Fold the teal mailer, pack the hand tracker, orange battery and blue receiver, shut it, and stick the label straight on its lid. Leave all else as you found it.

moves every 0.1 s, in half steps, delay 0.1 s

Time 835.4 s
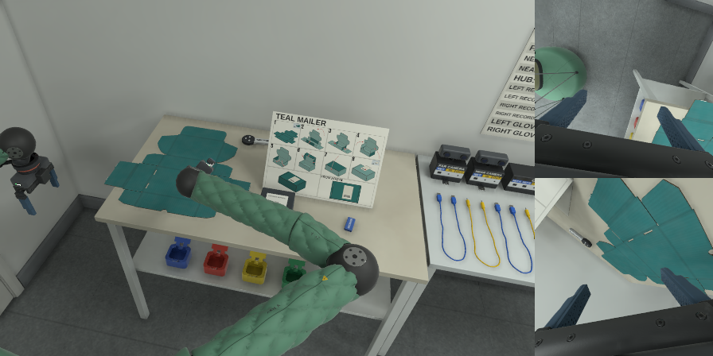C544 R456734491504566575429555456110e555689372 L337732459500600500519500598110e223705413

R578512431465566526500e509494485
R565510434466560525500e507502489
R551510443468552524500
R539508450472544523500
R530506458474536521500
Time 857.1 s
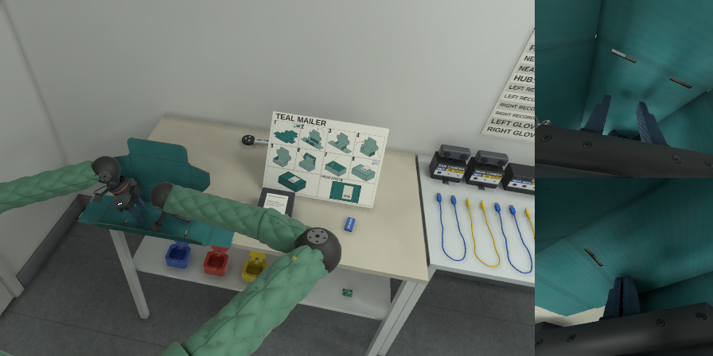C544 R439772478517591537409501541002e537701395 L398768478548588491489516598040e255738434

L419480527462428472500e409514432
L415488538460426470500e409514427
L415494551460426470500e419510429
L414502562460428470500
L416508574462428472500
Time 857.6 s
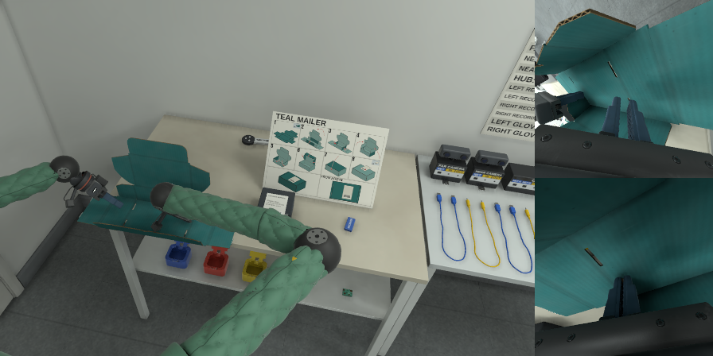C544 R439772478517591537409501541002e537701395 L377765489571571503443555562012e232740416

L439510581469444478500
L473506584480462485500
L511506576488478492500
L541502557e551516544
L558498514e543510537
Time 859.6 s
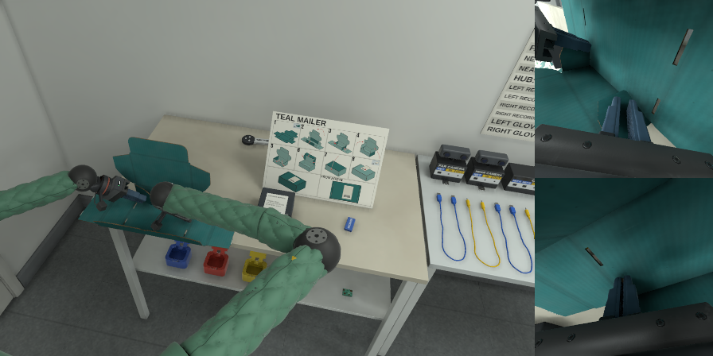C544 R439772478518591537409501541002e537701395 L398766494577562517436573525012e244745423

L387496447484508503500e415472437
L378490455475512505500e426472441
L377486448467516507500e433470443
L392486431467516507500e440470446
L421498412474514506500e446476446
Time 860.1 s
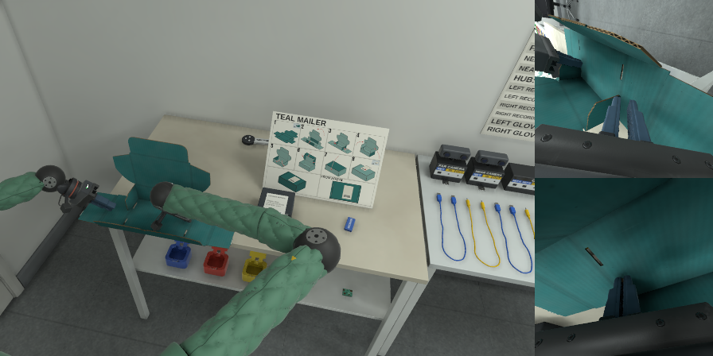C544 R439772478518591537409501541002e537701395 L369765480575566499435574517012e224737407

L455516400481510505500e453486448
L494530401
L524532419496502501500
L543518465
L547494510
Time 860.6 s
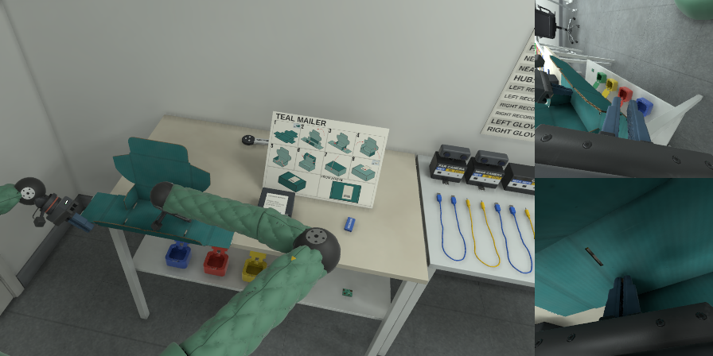C544 R439772478517591537409501541002e537702395 L364770458573567488434574512012e218736400

L541476544
L532468559
L543470556
L558474543e558508558
L575480522e561508559
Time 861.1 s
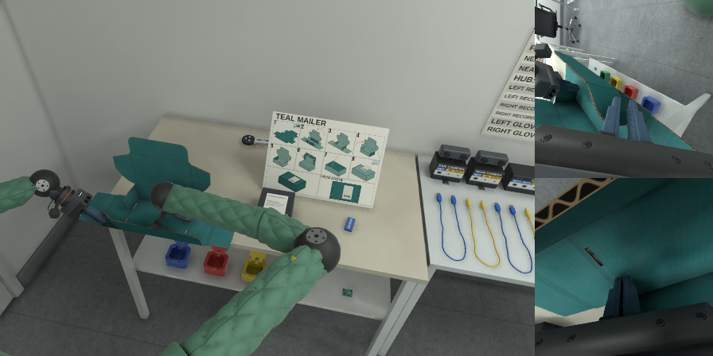C544 R439772478518591537409501541002e537701395 L375765470573567487434574512012e230739413

L578488501
L576502476
L562506468
L524488501
L482458548
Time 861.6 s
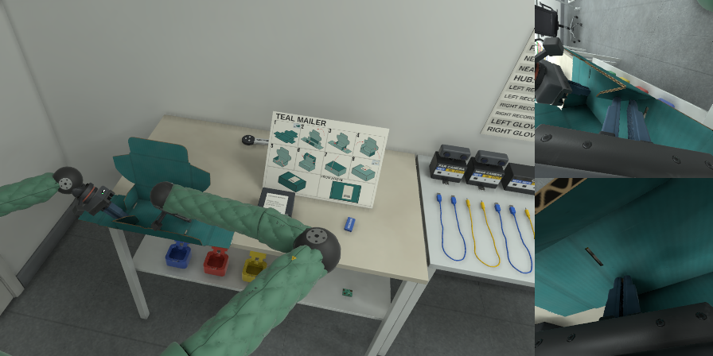C544 R439772478517591537409501541002e537701395 L392764468573567487434574512012e239742421

L449432557
L431424538504506499500e473464489
L422438512522524498500
L422458496540542498500
L426476488550552498500
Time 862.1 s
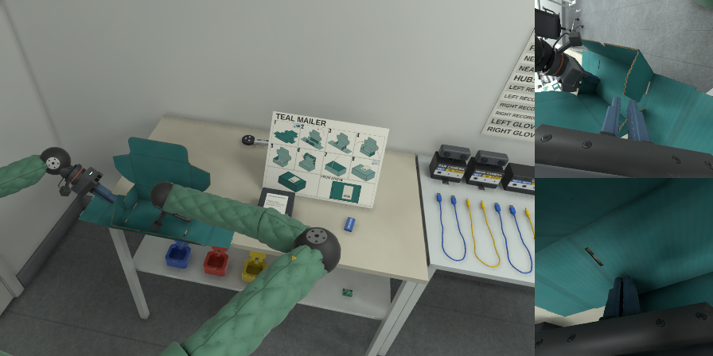C544 R439772478517591537409501541002e537701395 L377749477573567486437573526012e232734417

L435484486548552499500
L458492490533536499500
L485496494
hold
hold
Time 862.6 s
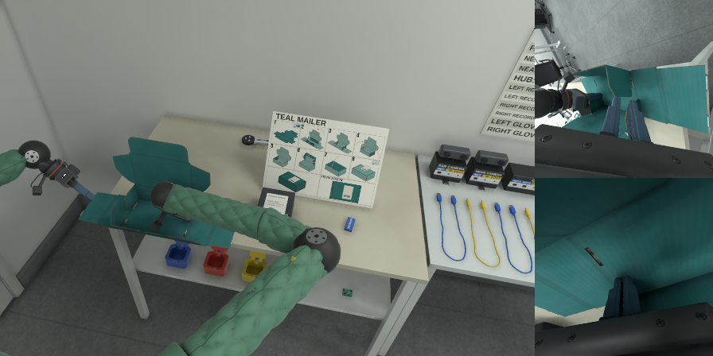C544 R439772478517591537409501541002e537702395 L365746475569571485451561562012e227733412

hold
hold
L503498500
L504500499
L504500499
hold
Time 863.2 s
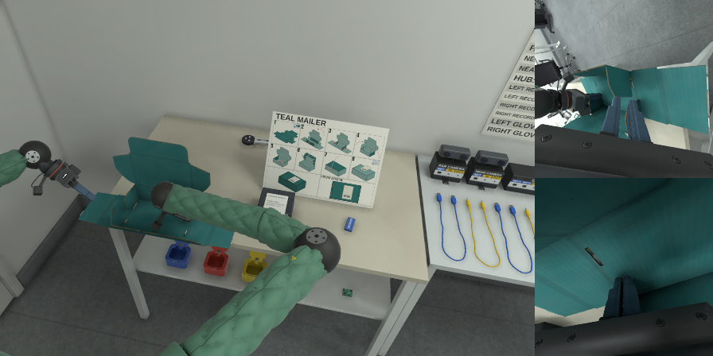C544 R439772478517591537409501541002e537702395 L366747475569571484451561562012e227734413

hold
hold
L497518477529514507540
L490538456557526513540e472492472
L487548443572534516540e463492461
L487546446571534514540e463492458
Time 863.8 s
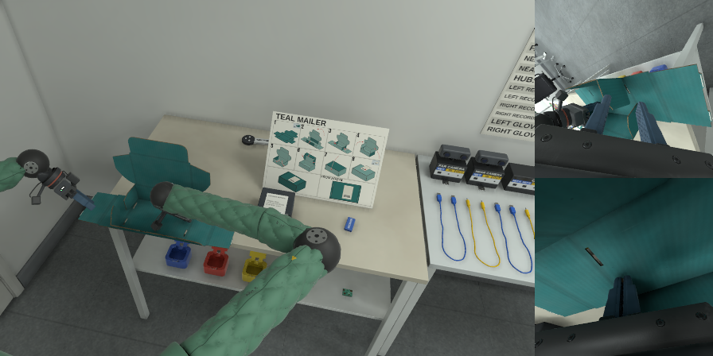C544 R439772478517591537409501541002e537701395 L364753468562578499458535584059e222732408

L489546445571534514540
L490542446571534514521
L490544446571532514500
L494548451570530513500
L509566467556514506500
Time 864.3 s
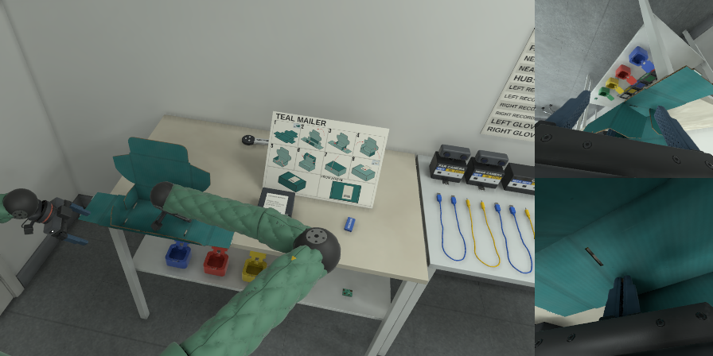C544 R439772478517591537409501541002e537701395 L361765455557576531485472595101e213731394

L527588486543498496500
L538596505531488488500
L538590515521486485500
L531558529512490490500
L525520537
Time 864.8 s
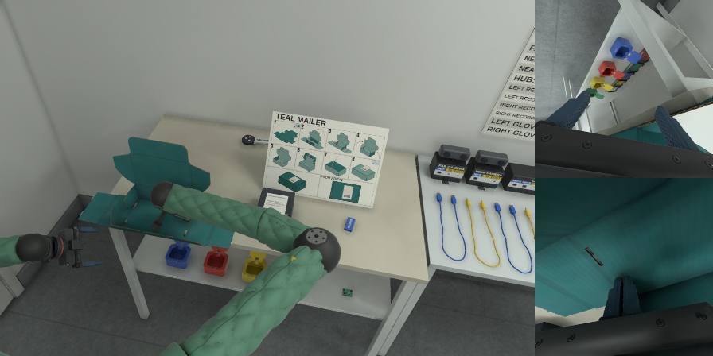C544 R439772478517591537409501541002e537702395 L369786456559561553477450583101e216749392

L516476529e516500526
L510444510500498500500e506482523
L517430499e513482528
L529434497
L538434508501502502500
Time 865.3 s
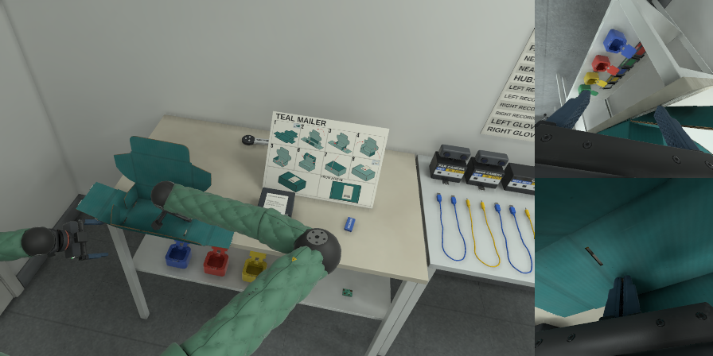C544 R439772478515592535409499541002e538702395 L373776460558560554475450583100e220747398

L540440524501502504500
L535454536502502506500
L532462539504502507500
L530466524503502510500
L531462513503500510500
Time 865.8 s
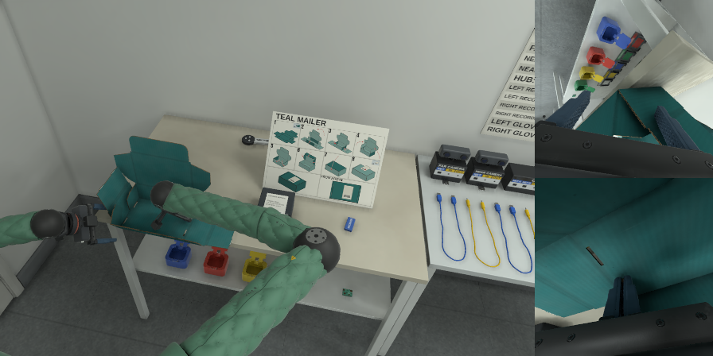C544 R439772479517592536409501542002e537702395 L381765467556563555479447582100e229746410

L529462513505500509500
L525466524505498509500
L524470532505498509500
L525476534504500512500
L529488523496504521500
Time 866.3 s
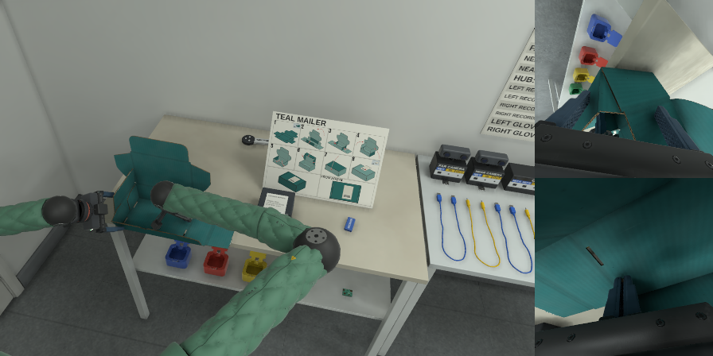C544 R439772479517592536409501542002e537702395 L387757473549565557483443580101e239745420

L531500513488508533500
L528506506482510541500
L521510504478510546500
L515510503478508546500e576454562
L514508504475508546500
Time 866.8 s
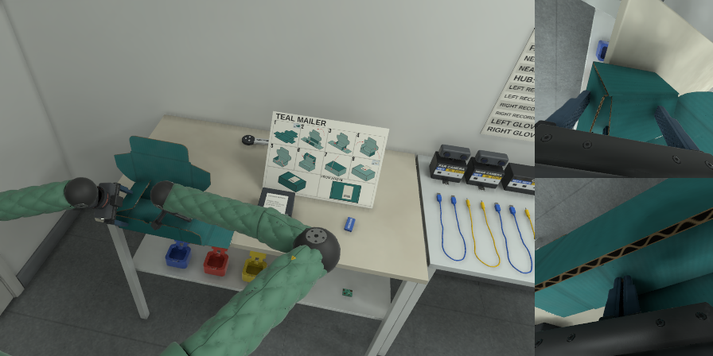C544 R439772479517592536409501542002e537702395 L392758476527586543507453588101e256735435

L514508504471506544500
L517506502468504539500
L523510499460502530500
L526518500455500521500
L517536499460498512500
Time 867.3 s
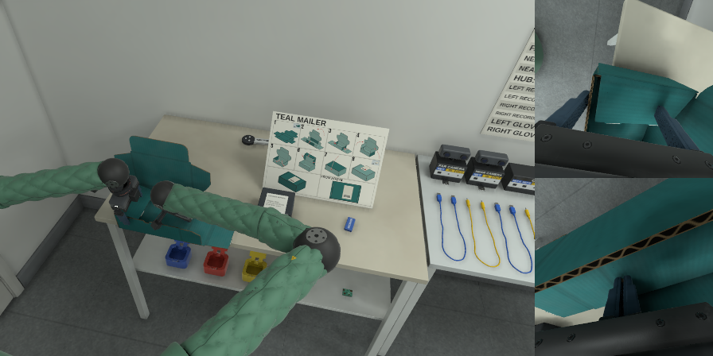C544 R439772479517592536409501542002e537701395 L396760476500599514520486597101e275729446

L507550499471498506500
L487556503484498503500
L471550506
L465532505500500503500
L470514504
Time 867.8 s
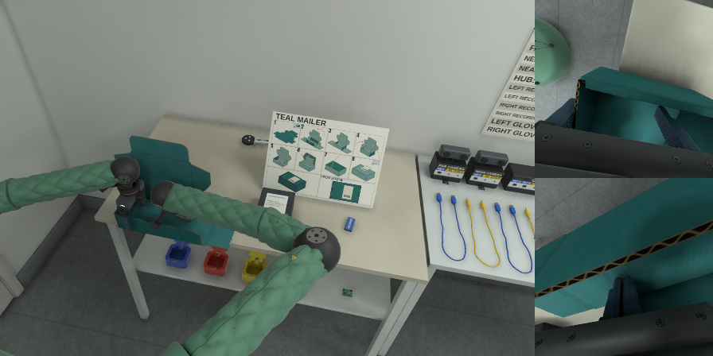C544 R439772479517592536409501542002e537701395 L394770477497600501521500598100e275734445

L473498504
L468496505
L468494505
L474494506
L478492505
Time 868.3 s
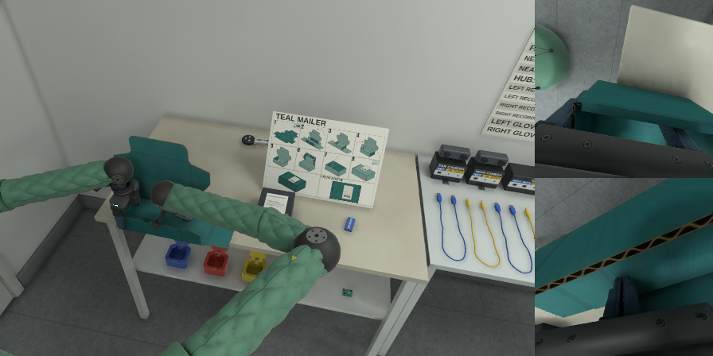C544 R439772479517592536409500542002e537702395 L389769478497600501522500597101e271733443

L483490504501494504500
L487490503
hold
L490502503
L490510503
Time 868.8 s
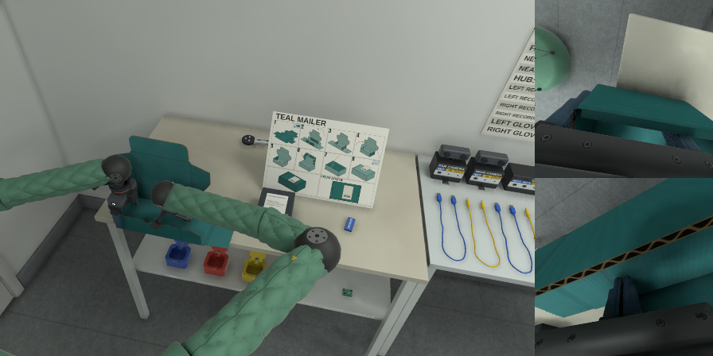C544 R439772479517592536409500541002e537701395 L388769478496600501523500597101e271733443

L490518503
L493522501
L503518495
L515502490
L517464489e520470515
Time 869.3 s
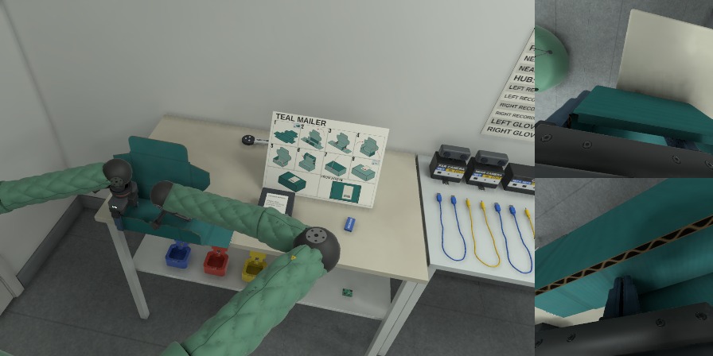C544 R439772479517592536409501541002e537701395 L389771477496600501521499598101e272734443

L509430492e510430518
L500412497500498500500e501426514
L497414503499498496500e494432508
L491436523498498494500e490436503
L486458543498500491500e489460499
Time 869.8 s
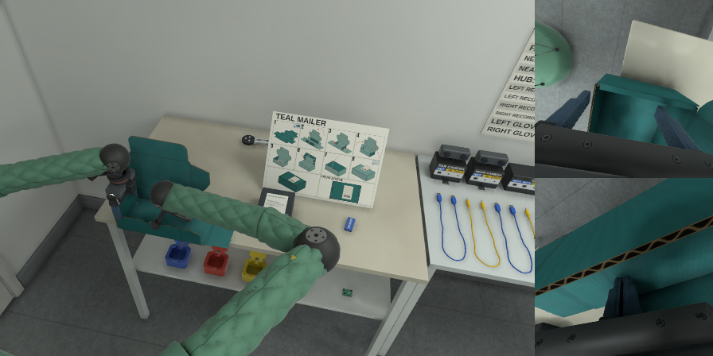C544 R439772479517592536409501541002e537701395 L389753478498600501519500598101e271716446

L489494534
L496520514
L501532502
L503532497
L502524499
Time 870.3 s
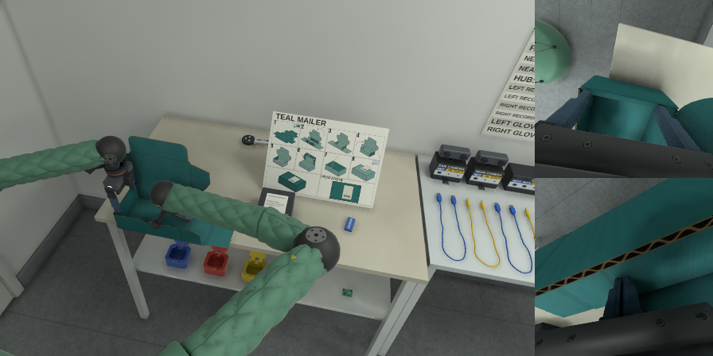C544 R439772479517592536409501541002e537701395 L388754483500600500520500598101e269717445

L502524499
hold
hold
hold
hold
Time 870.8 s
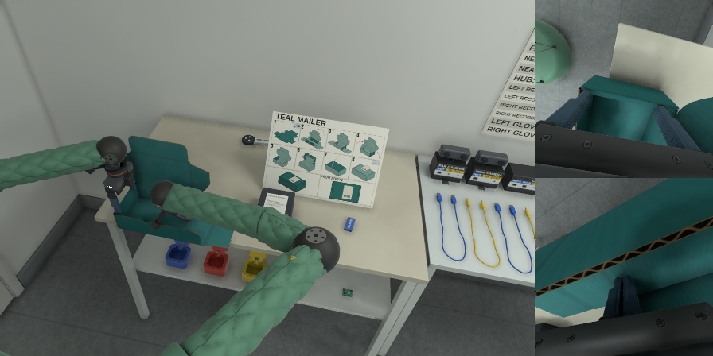C544 R439772479517592536409501541002e537701396 L388754483500600500520500598101e270717445

R506534495494498502510
hold
hold
R506534495494498499500
hold
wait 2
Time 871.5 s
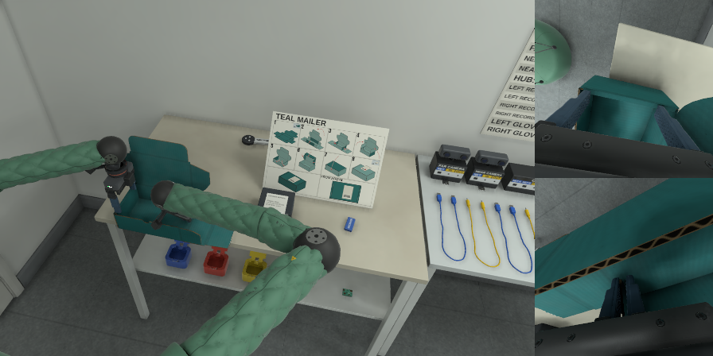C544 R439772479516592536409500541009e537702395 L388755483500600500520500598100e270717445

hold
L510510500
L527488501500502500500
L535496502
L528532500
L510574497e503536497
L500592497e498542494
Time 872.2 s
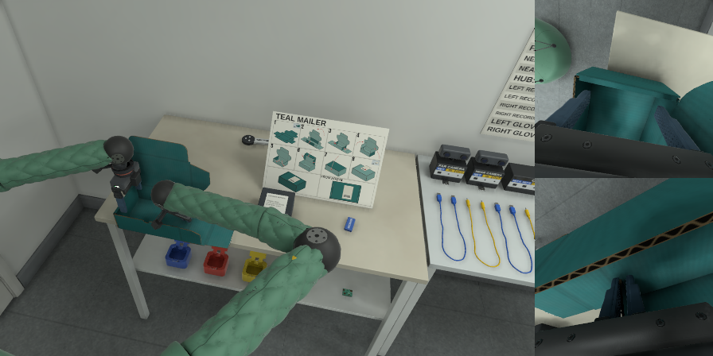C544 R439772479516592535409500541009e537702395 L393759483500600500521500598101e274720447

L492574499
L481548502
L483522504
L490526500
L499524498
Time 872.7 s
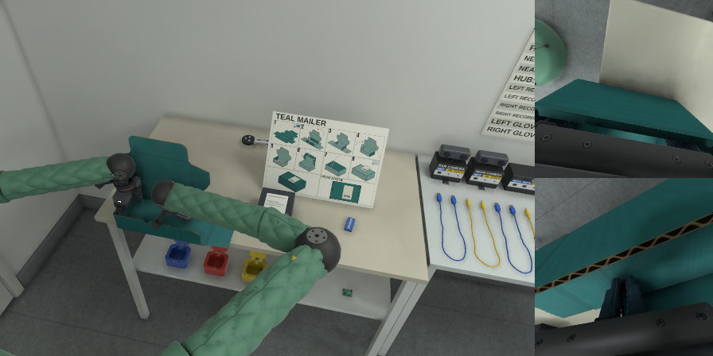C544 R439772479516592535409500541009e537702395 L390773484500600500521500598101e271725445

hold
L500522500500500500500
hold
hold
R505482496e498486501
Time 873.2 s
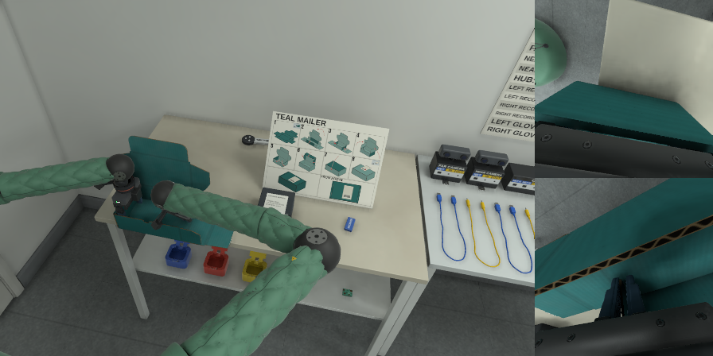C544 R439772479516592536409500541010e537702395 L390773484500600500521500598101e271725445

R506430495496498501500e505462493
R507388496501496507500e516450479 L499522498
R512386493504492515500e534462462
R529432492509484534500e567494424
R545474492516476554500e597538388
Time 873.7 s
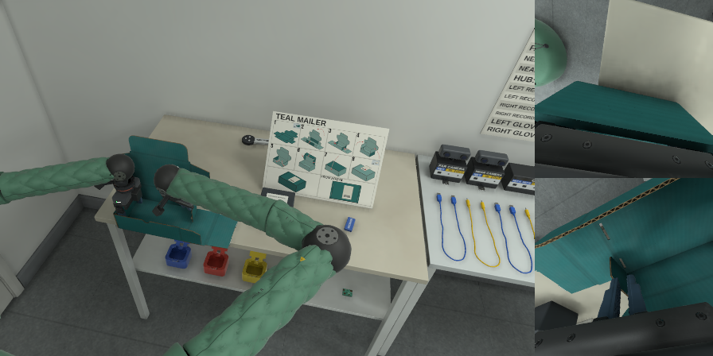C544 R442752478503592538407489535012e545693386 L390773484500600500521500598101e271725445

R558502486519470567500
R564502484522468575500
R562530493522472568500
R557562510518476557500
R524574527513484538500
